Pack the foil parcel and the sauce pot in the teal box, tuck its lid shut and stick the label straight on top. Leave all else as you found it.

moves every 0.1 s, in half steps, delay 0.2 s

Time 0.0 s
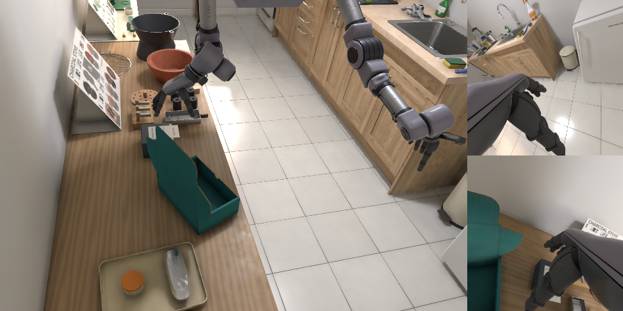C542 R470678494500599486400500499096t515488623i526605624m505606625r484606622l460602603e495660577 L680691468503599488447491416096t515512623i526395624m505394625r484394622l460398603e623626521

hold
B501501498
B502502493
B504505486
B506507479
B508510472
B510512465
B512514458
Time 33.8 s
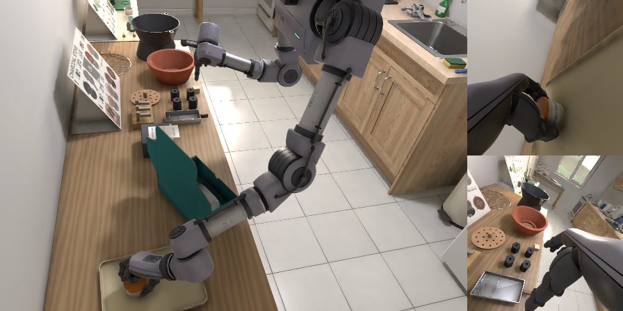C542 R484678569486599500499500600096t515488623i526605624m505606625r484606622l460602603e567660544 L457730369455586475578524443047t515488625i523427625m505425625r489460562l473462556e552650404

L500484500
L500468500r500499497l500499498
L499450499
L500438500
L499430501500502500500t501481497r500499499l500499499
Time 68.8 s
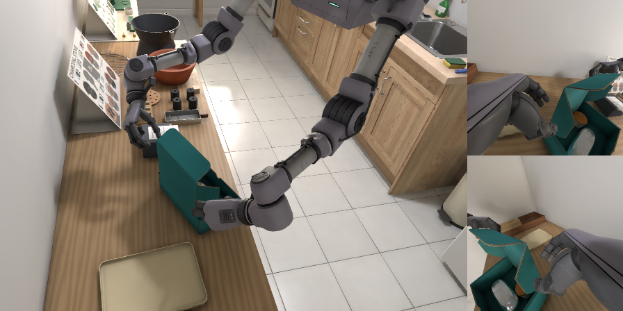C542 R455690472564567461448500415042t515518624i523575625m505575625r489540566l473537559e503635549 L504690408477567571595500530042t515482625i523424625m505425625r489460566l473463560e588632439

R528498466 L472498534
R527496467 L475500534
R520496472499500501500 L476496527
R517498480 L483496523
R520500497499500501500 L500500520499500501500t501499500
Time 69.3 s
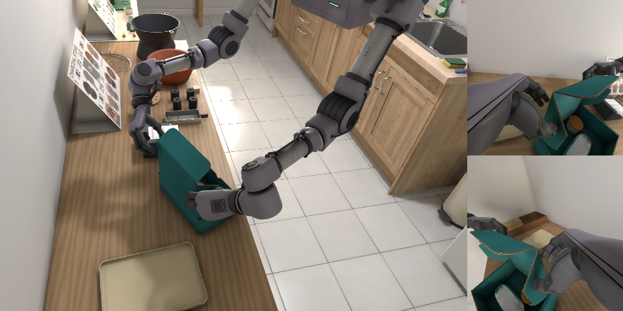C542 R461690463563567461447500415042t514518624i523575625m505575625r489540566l473537559e509637544 L498690417477567571595500531043t515482625i523424625m505425625r489460566l473463560e585635446

R526504511496500504500t501501500 L517506523496500504500
R537512525490500513500t502501500 L536514529490498513500
R544518532482500521500 L543518534485498521500
R547524535478500526500 L545524536480500526500t501499500
R541528532478500528500t502500501 L541526532478500528500
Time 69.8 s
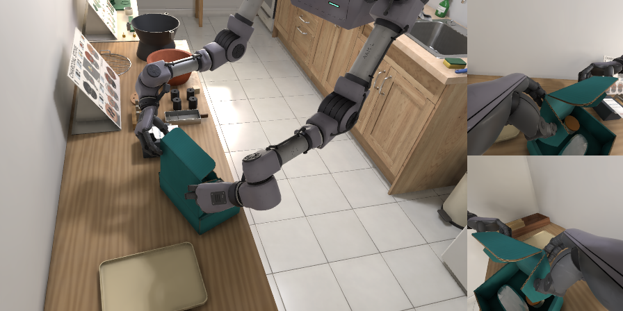C542 R466690464559569459447495415042t514518624i523575625m505575625r489540566l473537559e516641548 L499690422474569568595505531042t514482625i523424625m505425625r489460566l473463560e590639451

R537532531478500528500 L538530529476500530500
R536536529478500526500 L537536528478500528500i500501500
R533542529479500524500 L537542525480500526500i500502500
R530544530482500521500 L535546521485500521500
R524542527489500514500t500500499i500498501 L531542517489500514500t501500500
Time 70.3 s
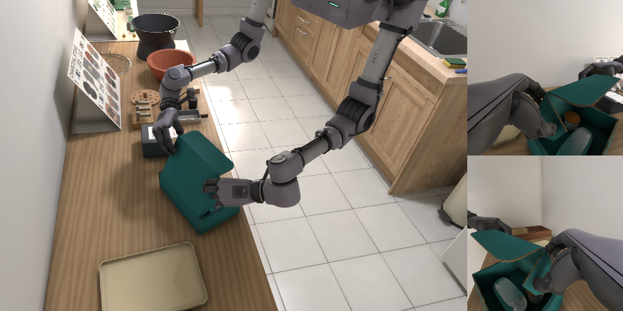C542 R477698472541572443453463420043t516518625i523576625m505575625r489540566l473537559e530647564 L510698430455572552589537527042t515481624i523423626m505425625r489460566l473463560e609647462

R517532520494500509500 L521532513494500509500
R507518510 L511518506
Rt500501500 Lm500502500
Ri500498499m500498500 Lt501500499i500502499
hold
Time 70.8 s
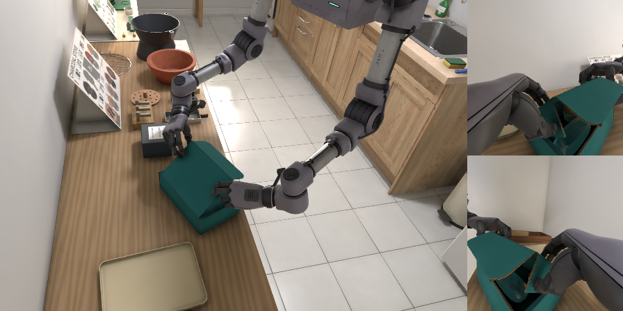C542 R481706477533571438457453423044t515517624i523576626m505577625r489540566l473537559e532647567 L515706433448571548585547524043t515482625i523425626m505423625r489460566l473463560e613647463

Rt499500500i500501499m500499500 L501500501t501501500i500499500m500501500
R500502503506502494500t500496500i501505500m500504500 L511490497506494491500t501505500i501494500m500497499
R501502507511502489500t500491500i501510500m500508500 L518482490513486484500t501510500i501490500m500492499
R504502507513502484500t500486500i501511500m500512499 L521488476518480482500t501514500i501489500m500488499
R504502504513502484500t500484499i501511500m500514499 L514500463520476480500t500511500i501491500m500490500
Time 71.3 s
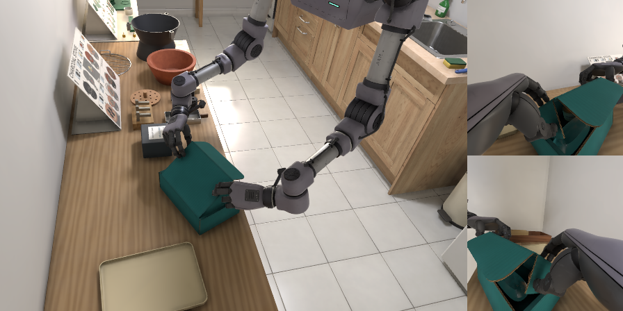C542 R481706477535572440456456422049t515515624i523578625m505580626r489540566l473537559e532648567 L517705432449571548586543527048t516485624i523422625m505422625r489460566l473463560e616647465

R501500501511502483500t500488500i501510500m500515499 L507516462521476479500t499505500
R501498501513502482500t500495500m500511499 L498528473521476479500t499500500
R503498500515502482500i500504500 L491538489521474479500
R504496499515502482500t500502500m500497501 L490540501520474477500
R503496500515500482500m500494501 L490538513520476477500
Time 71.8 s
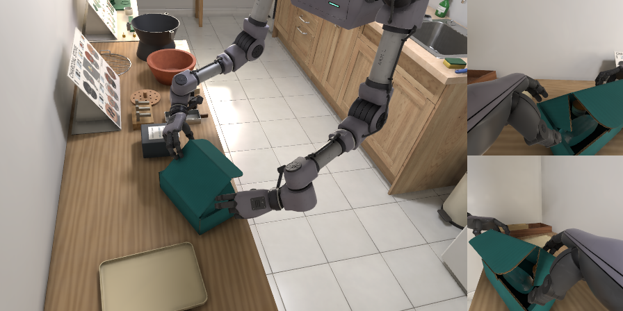C542 R482706478544572446449470419084t515498624i525594625m505600624r489540566l473537559e533648566 L519707425452571551584522549071t515497624i524411625m505410625r489460566l473463560e616647464

R503496500515500482500i500499500m500492501 L493534518518478479500
R504496501515500482500i500498500m500492501 L496526516513484484500
R506498503513500484500m500491501 L499522513508490489500
R504500501508498491500m500493501 L499516507
R504498501506498494500m500493501 L501514504
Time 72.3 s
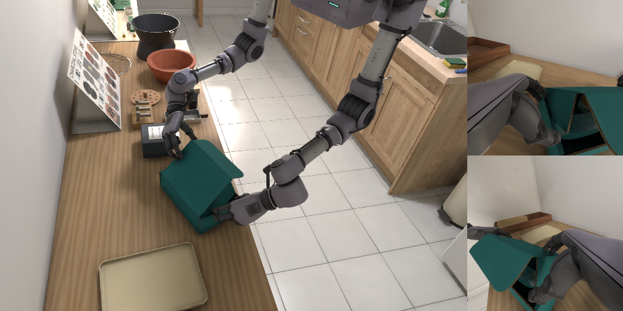C542 R483705479555570455445490417082t515500624i525595625m505597625r489540566l473537559e532647563 L517716428454571554575498567070t515496624i524411625m505410625r489460566l473463560e609648470

R514488511508498489500
R524474521513500482500m500494500 Lt496497500
R527470524514502483500m500495500 L501510507t494497500
R527472518510502487500m500497500 Lt493497501
R530482501506504494500
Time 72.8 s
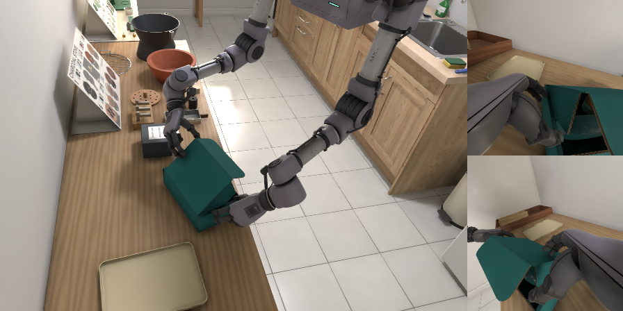C542 R485701481563567460445502417079t515500624i525594625m505593626r489540566l473537559e533648563 L517717428455571554573494568072t519497624i524411625m505410625r489460566l473463560e608648470

R531496486500508500500m500498500 Lt492495501
R531506474494508506500 Lt491494500
R527510476492504511500m500499500
R515506482493502510500t501501500 L504510507t490494499
Lt490493499
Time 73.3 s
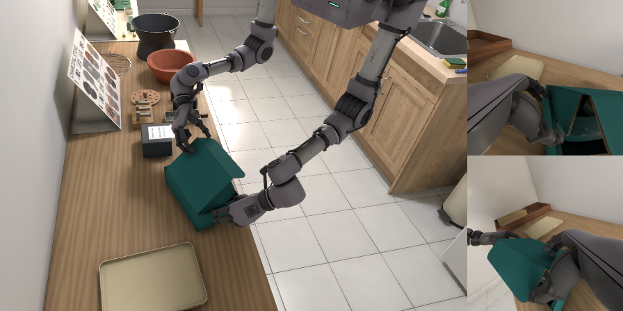C542 R492698480562566459440507420080t514498624i525594625m505592625r489540566l473537559e542649564 L517717428455571555573493568072t518498625i524411625m505410625r489460566l473463560e608648470

Rm500501500 Lt489493499
L504510504496500501500t489493500
Rt500502501m500502500 Lt489492500
Lt489492500
R501502501499502501500t499504501i500498500m500498500
